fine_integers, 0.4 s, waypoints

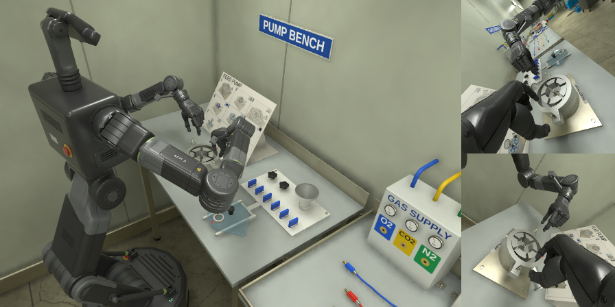R 379 -243 139, 5 19 -98, 23 95 19, 15, tips 15 26 125, 15 68 125, 6 43 74, -10 40 66, -22 39 60. L 415 -62 141, -1 -20 -98, 7 98 -20, 36, tips 15 -11 124, 15 -82 125, 7 -43 74, -10 -40 66, -21 -39 60. Base. Camera -375 -1004 910, 60 55 -59, 68 -74 0
37944,-24323,13923,3658,30806,2999,1464,1511,2595,12485,1516,6788,12546,603,4330,7392,-1009,4006,6621,-2157,3864,5973,41541,-6216,14057,-1156,-31170,3216,3646,1504,-1109,12432,1499,-8193,12512,660,-4316,7407,-975,-4026,6603,-2134,-3923,5970,0,0,0

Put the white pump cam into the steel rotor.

42354,-37054,8507,3588,31189,316,1419,1499,2628,12480,1502,6737,12541,595,4347,7422,-1015,4002,6611,-2129,3862,5982,50422,6222,12281,5521,-31055,1968,3702,1498,-1120,12437,1502,-8213,12513,657,-4317,7418,-976,-4022,6562,-2066,-3935,5908,-9,-14,0
